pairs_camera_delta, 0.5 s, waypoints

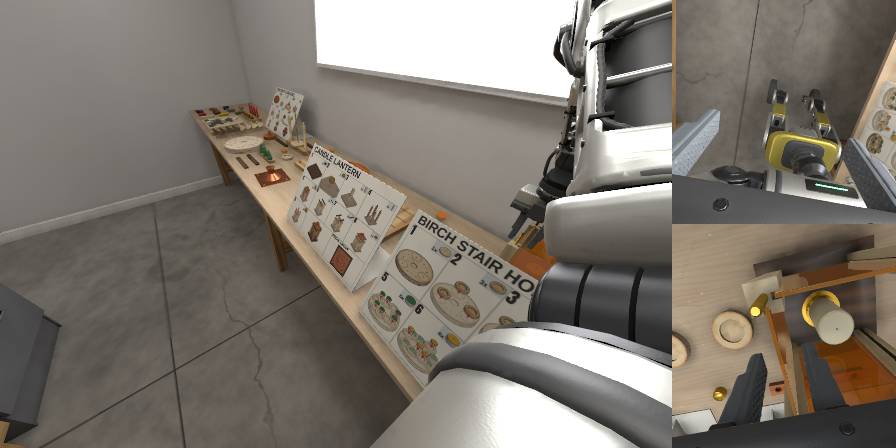R 460 35 550, 0 77 64, 58 52 -62, 33. L -277 -61 8, 0 77 64, 82 -37 44, 110. Base. Head -35 40. Camera 1372, 0 -77 -64

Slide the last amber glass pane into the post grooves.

R: position x=+0 y=-23 z=-19 rotation rx=+0.0 ry=-0.1 rz=+0.0 grip=-1 | L: position x=+1 y=+0 z=+0 | base forward=+1 left=+0 turn_left=+0.0
